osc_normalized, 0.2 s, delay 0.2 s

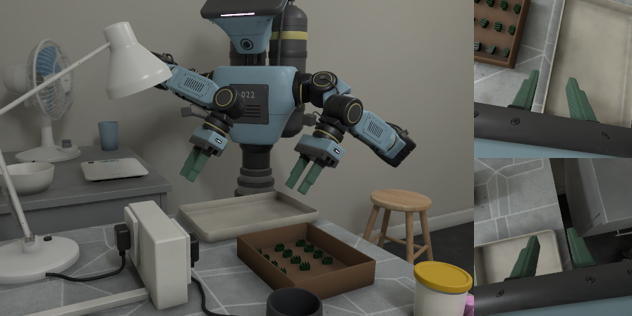R 531 -24 826, 39 -39 -83, -71 -70 0, 41. L 526 250 822, 41 -41 -81, -71 -71 0, 40. Camera 1414 404 1084, -92 -31 -22, -32 95 0

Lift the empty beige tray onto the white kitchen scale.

[-0.007, 0.010, -0.171, 0.000, 0.000, 0.000, 0.26, -0.005, 0.011, -0.153, 0.000, 0.000, 0.000, 0.27]
